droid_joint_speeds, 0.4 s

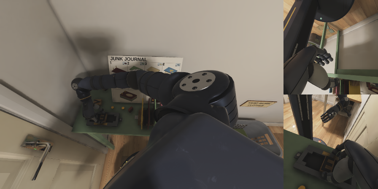R joints 53 18 -67 60 93 -100 -81, 442 -108 36, -32 -24 -91, -60 80 0, 30, tips 15 16 125, 15 76 125, 6 45 62, -10 43 56, -22 42 51. L joints -49 12 1 108 78 -70 100, 143 88 -29, 41 -91 5, 44 25 86, 50, tips 15 -14 124, 21 -79 125, 4 -79 125, -12 -80 122, -27 -82 109. Torso joints 811. Base. Head -51 56. Camera 95 -55 661, 35 -43 -83, -78 -63 0

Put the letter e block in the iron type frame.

[0.05, -0.09, 0.06, -0.13, -0.06, 0.15, -0.19, 0.85, 0.000, 0.000, 0.000, 0.000, 0.000, 0.000, 0.000, 0.000, 0.000, 0.000, 0.000, 0.000, 0.000, 0.000, 0.000, 0.00, 0.00, 0.00, 0.00, 0.00, 0.00, 0.00, 0.48, 0.000, 0.000, 0.000, 0.000, 0.000, 0.000, 0.000, 0.000, 0.000, 0.000, 0.000, 0.000, 0.000, 0.000, 0.000, 0.000, 0.000, 0.000, 0.000, 0.00, 0.00]
